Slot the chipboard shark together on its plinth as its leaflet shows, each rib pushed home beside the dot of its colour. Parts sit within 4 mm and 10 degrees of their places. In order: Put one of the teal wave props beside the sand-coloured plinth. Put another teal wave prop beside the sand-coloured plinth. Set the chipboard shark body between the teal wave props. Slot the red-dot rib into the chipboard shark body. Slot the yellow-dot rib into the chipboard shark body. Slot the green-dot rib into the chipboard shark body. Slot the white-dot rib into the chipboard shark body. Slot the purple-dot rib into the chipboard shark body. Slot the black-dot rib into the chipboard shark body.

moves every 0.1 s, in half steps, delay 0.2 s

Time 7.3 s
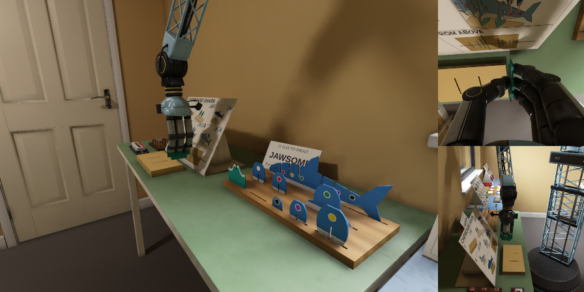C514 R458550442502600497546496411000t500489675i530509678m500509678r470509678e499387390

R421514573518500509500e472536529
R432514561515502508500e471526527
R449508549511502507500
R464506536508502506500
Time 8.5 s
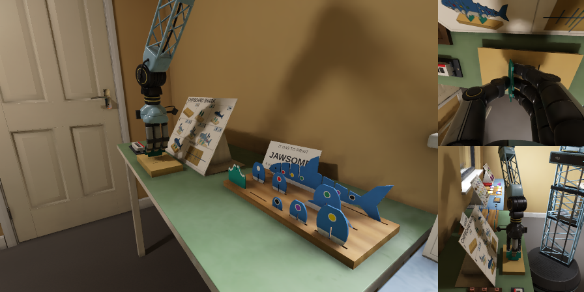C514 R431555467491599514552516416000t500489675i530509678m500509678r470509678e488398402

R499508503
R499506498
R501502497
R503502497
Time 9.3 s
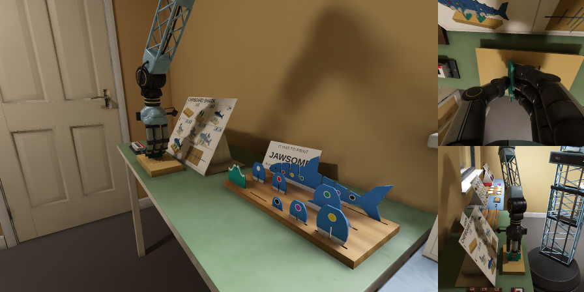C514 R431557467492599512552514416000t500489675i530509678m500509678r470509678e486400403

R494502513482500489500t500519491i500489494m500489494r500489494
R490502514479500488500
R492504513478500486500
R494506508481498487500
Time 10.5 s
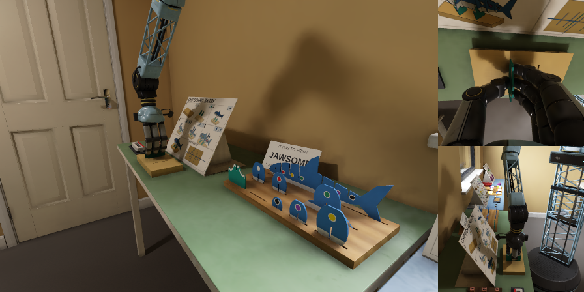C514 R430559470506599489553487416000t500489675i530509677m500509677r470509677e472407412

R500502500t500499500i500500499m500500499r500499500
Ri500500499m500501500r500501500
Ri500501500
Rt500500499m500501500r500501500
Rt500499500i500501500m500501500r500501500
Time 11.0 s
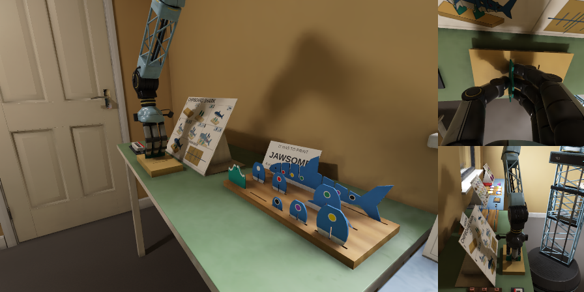C514 R429559470506599489553487416000t500487675i530511677m500510678r470510678e472407412

R500496500t500495500i500506500m500506500r500506500
R500492500t500489500i500509500m500509500r500510500
R500476500t500487500i500511500m500511500r500512500
R500458500t500491500r500508500
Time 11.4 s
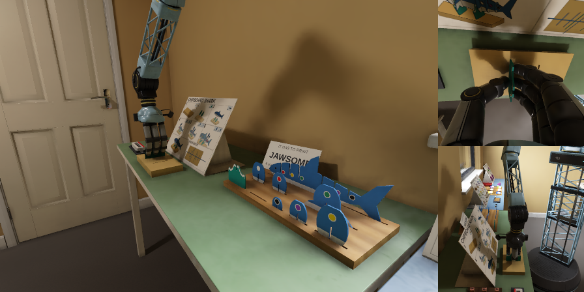C514 R430559470507599489553487416004t500485675i530513678m500513678r470512678e472407412

R504436499
R510422492500496500500
R535422471501482502500m500501500r500501500
R564434445501466504500
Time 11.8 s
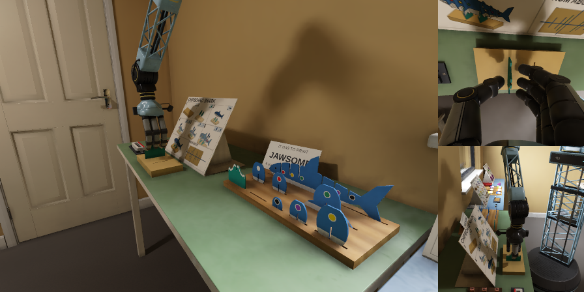C514 R430551469507599490553488416025t500474675i530523678m500523678r470523678e474400411

R589464426503454503500
R599490418501448504500
R598508416501444504500
R598510416501442504500
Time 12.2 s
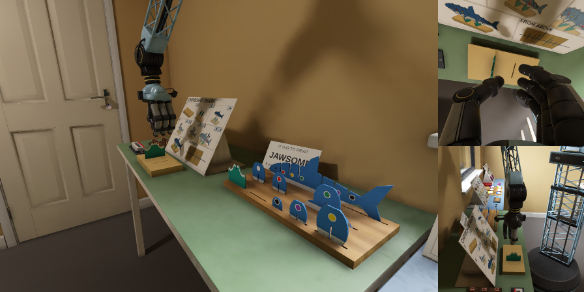C514 R442537460507600493570490429027t500474675i530523678m500524678r470524678e486385401

R599510413501442504500
R598510416501442504500e568486420
R598512416499442504500e565488417
R599510418499442504500e558488417
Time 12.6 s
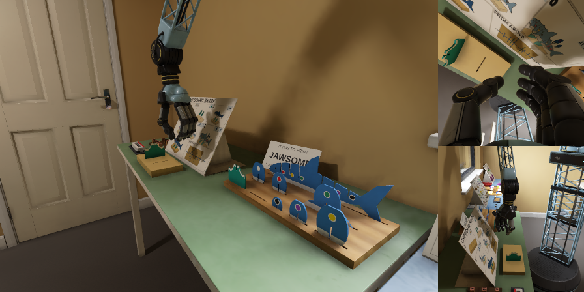C514 R463539442507600498593493464027t500474675i530524678m500524678r470524678e501379386

R599510418499442504500e555488414
R595510419499444504500
R593510420499448504500
R591510425499452504500
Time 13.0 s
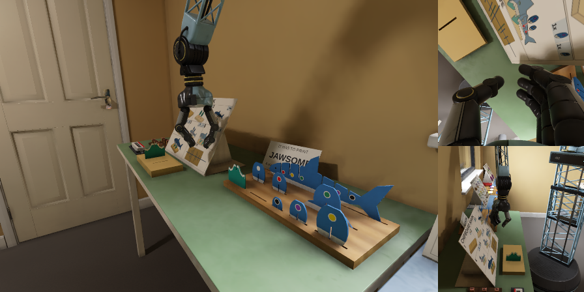C514 R484541425504600501600496507027t500474675i530524678m500524678r470524678e514377368

R582512432499458503500
R571514440499466503500e528512440
R551520457498476501500e523518454
R531524475498484501500e513522477
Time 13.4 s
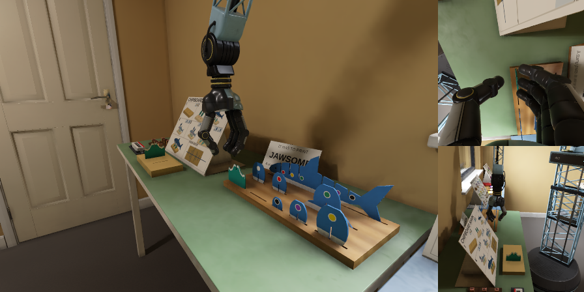C514 R503544409501600501591499542027t500474675i530524678m500524678r470524678e522375353

R513518489
R503508497
hold
hold
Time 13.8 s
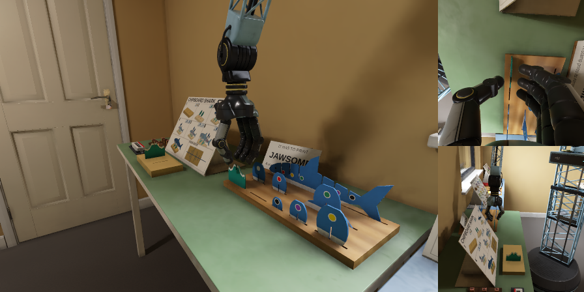C514 R511548402500600500585500553027t500474675i530524678m500524678r470524678e526379346

R500514500r500499500
R500532500t500503500i500496500m500496500r500496500
R502544499t500504500r500495500
R503548501i500496500m500496500r500495500
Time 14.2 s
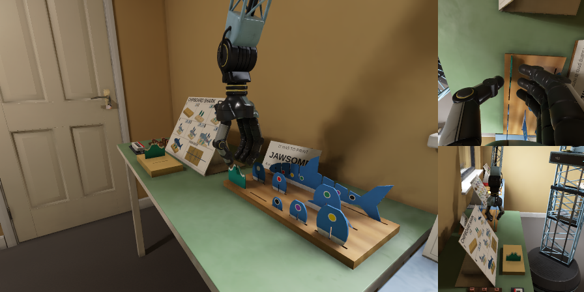C514 R511549402500600500585500553027t500474675i530524678m500524678r470524678e526380346

R500540500t500504500i500496500m500496500r500495500
R500530500t500504500i500496500m500496500r500495500
R502516499i500496500m500496500r500495500
Rt500504500i500496500m500495500r500495500
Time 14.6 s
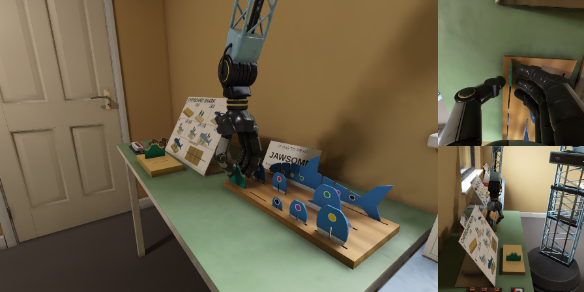C514 R511559402500600500585500553018t500477675i530519678m500519678r470518678e526388349

Ri500496500m500496500r500495500
Rt500504500i500496500m500495500r500495500
Ri500496500m500495500r500495500
Rt500504500i500496500m500495500r500496500
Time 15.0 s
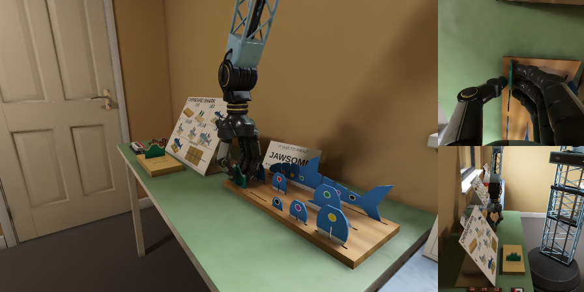C514 R511561402500600500585500553009t500482675i530514678m500514678r470512678e526390349

Rt500504501i500496500m500495500r500497500
Rt500501501i500496500r500499500
R499496498504500492500t500506497i500498499m500497498r500496498
R497488499508500487500t500514493i500494497m500493496r500491496
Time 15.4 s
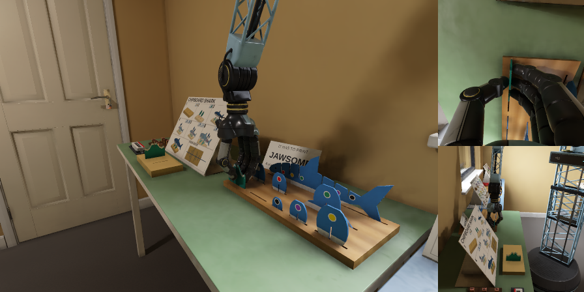C514 R511561402500600500585500553001t500485676i530510678m500509678r470508678e526390349

R494472502t500520489i500491495m500490495r500488494
R494458502r500489495
R478450516499512503500t500519491i500490496m500489496r500488495
R454452533497528505500
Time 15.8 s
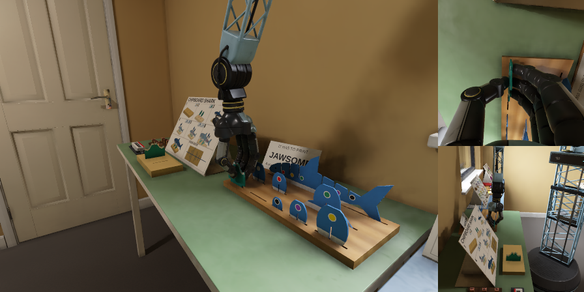C514 R511558402506600504585493553000t500487675i530508677m500508677r470507678e525386351

R429468552497542505500
R414486563496552508500m500489495e483516544
R409500567497556510500e485530543
R414504563499558509500e484530541
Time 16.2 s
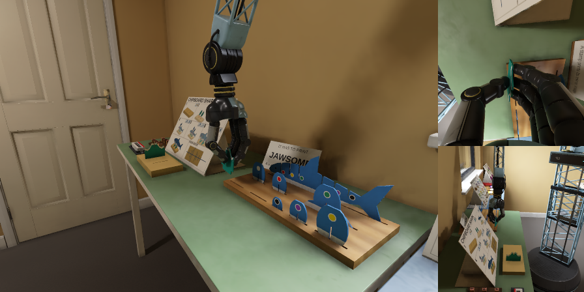C514 R502549408504600502593495537000t500487675i530509677m500508678r470507678e522379355

R417504560501558508500e484532539
R419502559501556508500e483526537
R418504557503556509500
R418504557503556509500
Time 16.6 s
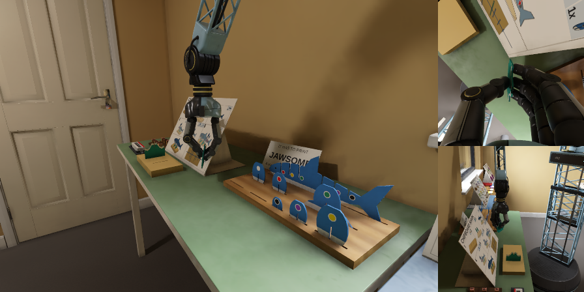C514 R484549422498600500600502495000t500487675i530509677m500507678r470506678e518385364

R418504557505558509500
R417504560505558509500
R415504561507556508500e474528541
R416504558506552506500e476532536
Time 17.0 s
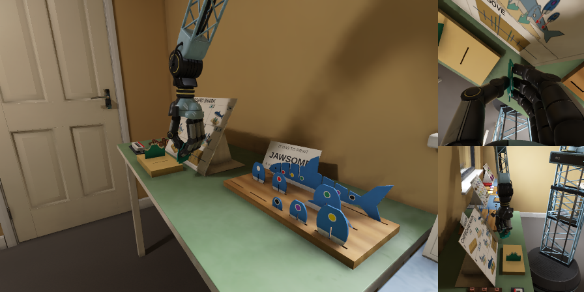C514 R466550434492600504589509455000t500487675i530509677m500507678r470506678e514391373

R421506552506546504500
R431510547506540504500
R450516534505528503500
R471522520503516501500
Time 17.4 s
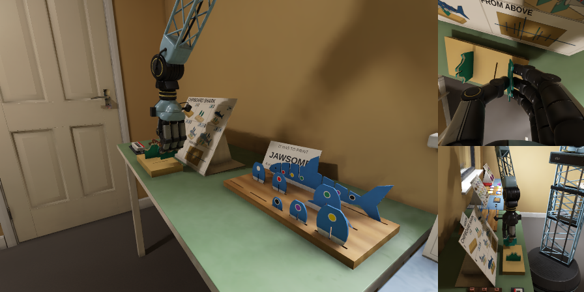C514 R448551446491599511565514425000t500487675i530509677m500507678r470506678e508397381

R486516509503508501500
R495506504
hold
hold
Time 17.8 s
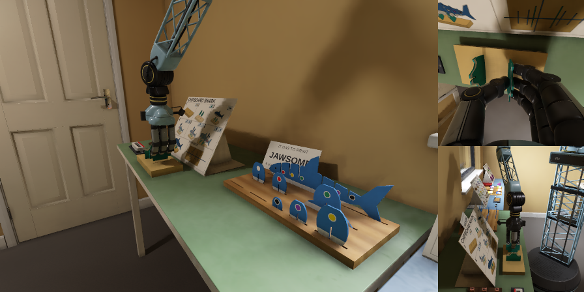C514 R441555452491599514553517417000t500487675i530509677m500507678r470506678e504403386

R500502500499498498500
R500506500494496496500
R499508498494496496500
R500508500
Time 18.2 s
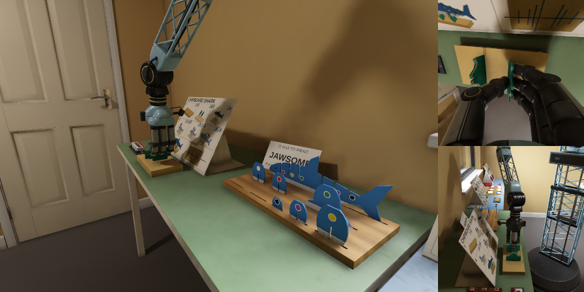C514 R441555452491599515553517417000t500487675i530509677m500507678r470506678e504403386

R502506499
R501504497
R501502497
R501502497
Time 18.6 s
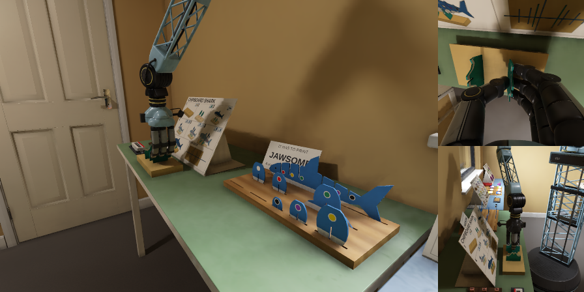C514 R441556451493599512555514418000t500487675i530509677m500507678r470506678e502404388

R502502499497500499500
R499502503492500496500
R496500506489500493500
R492500509483500489500
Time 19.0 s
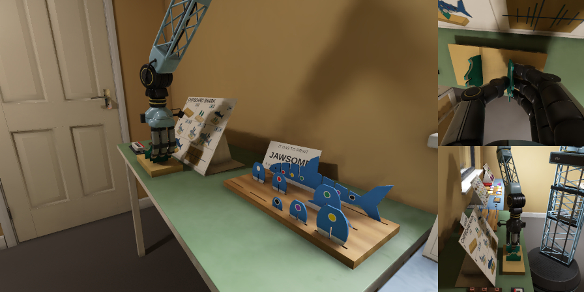C514 R441557451493599511555513417000t500487675i530509677m500507678r470506678e502404388

R493502511481500487500
R492504513479500488500
R493504511481500487500
R496506508486500490500
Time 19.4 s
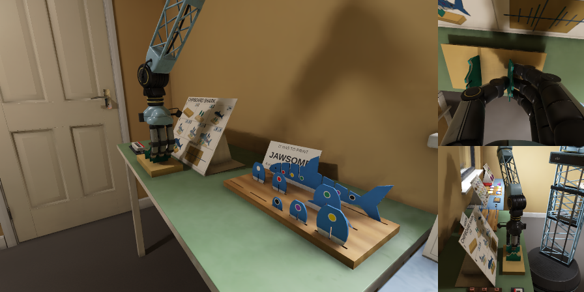C514 R440557452500600501555501417000t500487675i530509678m500507678r470506678e495403395

R497506505490500495500
R499506503495500497500
hold
R500502500
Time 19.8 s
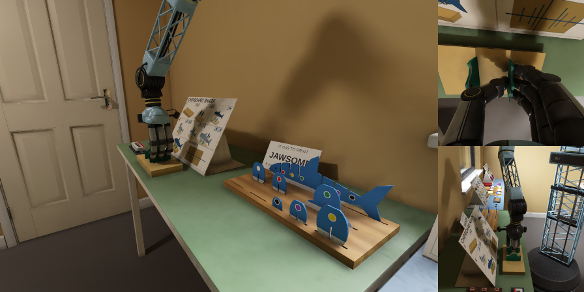C514 R439558454506599490555488417000t500487675i530509678m500507678r470506678e488406401

hold
hold
hold
Rt500511495i500493497m500493497r500494497
R500502500t500502500i500499500m500499500r500499500
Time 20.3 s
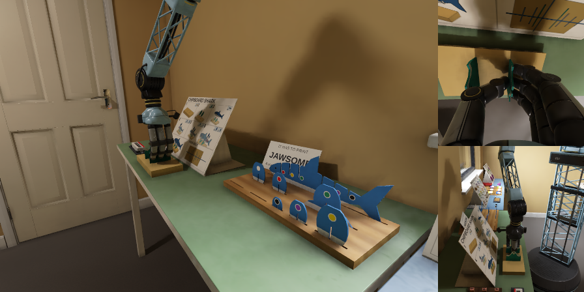C514 R439559454507599489555487418000t500487675i530509678m500507678r470506678e488406401

Rt500499500i500501500m500501500r500501500
hold
R500502500505500503500t500499499i500501499m500501499r500501499
R501500497508500506500i500501500r500501500
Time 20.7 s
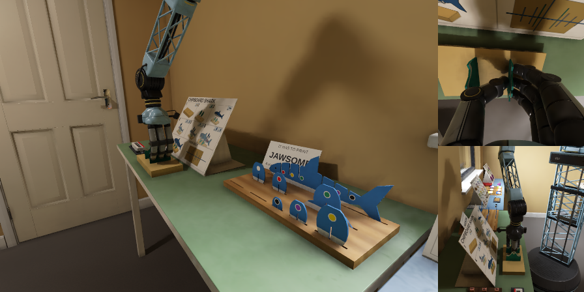C514 R439559454507599489555487417000t500485675i530510678m500509678r470508678e488407402

R501496497t500496500i500504500m500504500r500504500
R502492499503500503500t500491500i500509500m500511500r500511500
R501478502t500487501i500512500m500513500r500514500
R500462500t500488501i500512501m500513501r500514501
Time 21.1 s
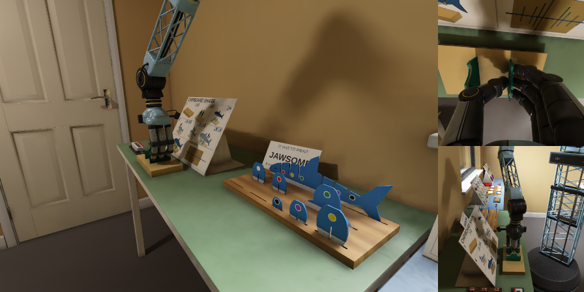C514 R439559454504600493555492417005t500483675i530512678m500511678r470510678e490406400

R501438497t500493501
R507424496500498500500t500498500i500504500r500504500e521444480
R532416483500488500500e538436462
R562424466500478500500
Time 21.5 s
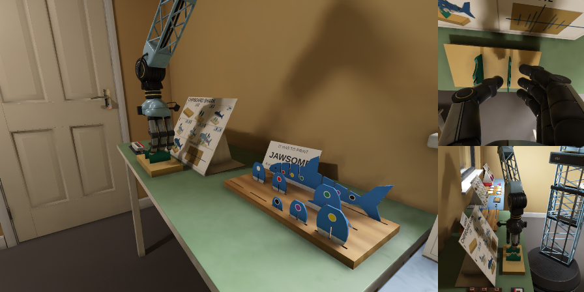C514 R439549454504600494556493417030t500471676i530525678m500525678r470525678e492399398

R589446451501470502500
R603470442499466503500
R610486437499462503500
R612490439501460502500e556472417
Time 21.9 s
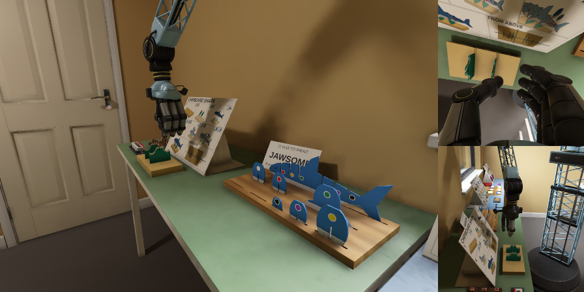C514 R454535446504600496569494428031t500472676i530526678m500526678r470525678e501385388

R612492437501460502500e556478411
R610492437500460500500e551480413
R610492439500458500500
R610494439501456502500
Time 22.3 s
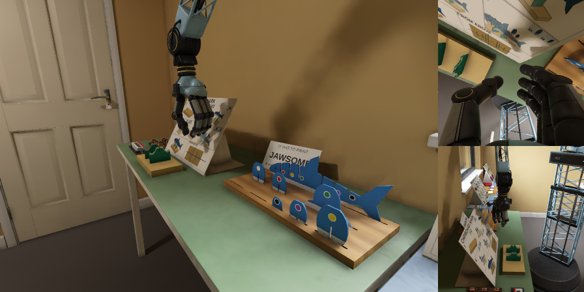C514 R480533431504600498589495455031t500472676i530526678m500526678r470526678e516378365

R610492439501456502500
R612492437501458502500e536492407
R610492439501458502500e534496406
R612494439499456503500e529500410
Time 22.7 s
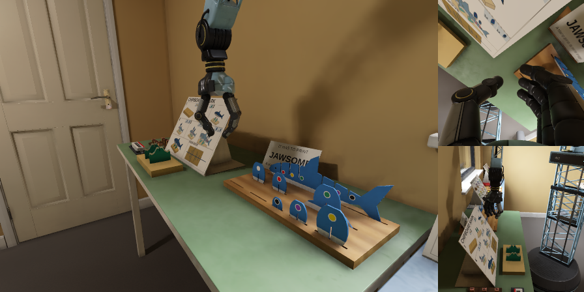C514 R501531420504600500598496481031t500472676i530526678m500526678r470526678e523375352

R610492439499456503500e524502414
R610492439501458502500e521504413
R610492439500460500500e519510413
R610494439500462500500
